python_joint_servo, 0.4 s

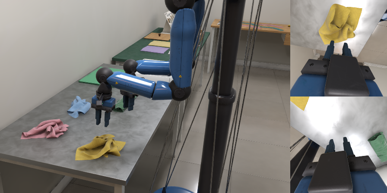R joints -39 -3 101 -1 -96 -18, 349 -5 922, 4 0 -100, 84 -54 3, 30. L joints 10 -10 113 1 -100 -100, 379 266 955, 6 0 -100, -100 0 -6, 30. Torso joints 842. Base. Camera -131 1430 1612, 24 -89 -38, -96 -28 4
right.servo_j([-0.679, -0.060, 1.759, -0.023, -1.669, -0.320])
right.gripper.move(0.030)
left.servo_j([0.175, -0.178, 1.977, 0.010, -1.741, -1.747])
left.gripper.move(0.030)
torso.move(0.842)
base.move(0.000, 0.000, 0.000)

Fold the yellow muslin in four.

right.servo_j([-0.725, -0.061, 1.745, -0.024, -1.652, -0.540])
left.servo_j([0.190, -0.199, 1.991, 0.012, -1.726, -1.762])
